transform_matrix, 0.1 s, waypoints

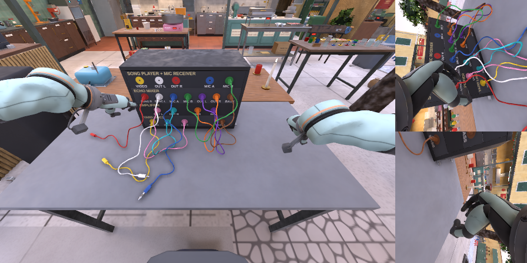R 476 -334 196, 6 -53 -85, 100 3 5, 14, tips 15 21 90, 14 58 91, 5 36 62. L 558 262 231, 48 24 -85, -52 85 -5, 14, tips 14 -21 91, 14 -58 91, 5 -37 63. Base. Head 0 35. Camera 176 0 521, 70 0 -71, 0 -100 0
right matrix: 0.001 0.998 0.059 0.476 0.847 0.031 -0.531 -0.334 -0.532 0.050 -0.845 0.196; gripper: 0.014; thumb: 0.015 0.021 0.090; index: 0.014 0.058 0.091; middle: 0.005 0.036 0.062
left matrix: -0.710 -0.518 0.477 0.558 -0.464 0.853 0.237 0.262 -0.530 -0.053 -0.846 0.231; gripper: 0.014; thumb: 0.014 -0.021 0.091; index: 0.014 -0.058 0.091; middle: 0.005 -0.037 0.063
base: 0.000 0.000 0.000
head: 0.000 0.609

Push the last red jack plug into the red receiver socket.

right matrix: -0.004 0.998 0.061 0.476 0.846 0.036 -0.532 -0.334 -0.533 0.049 -0.845 0.197; gripper: 0.015; thumb: 0.015 0.020 0.091; index: 0.014 0.058 0.092; middle: 0.005 0.037 0.061
left matrix: -0.590 -0.696 0.409 0.539 -0.612 0.716 0.336 0.278 -0.527 -0.053 -0.848 0.223; index: 0.014 -0.059 0.092
head: -0.016 0.601
